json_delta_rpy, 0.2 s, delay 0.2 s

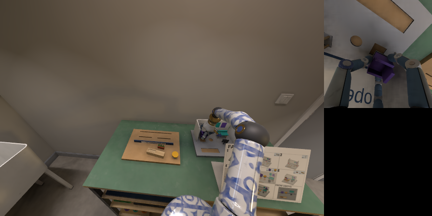R 642 -122 941, 11 12 -99, -6 99 11, 45, tips 0 -23 146, 29 18 147, -29 18 147. Base. Camera 28 159 1622, 81 8 -58, 10 -100 0

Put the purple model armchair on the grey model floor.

{"arm": {"position": {"x": -1.2, "y": -1.8, "z": -4.0}, "rotation": {"roll": 0.2, "pitch": 0.0, "yaw": 0.0}, "grip": 0.21}}
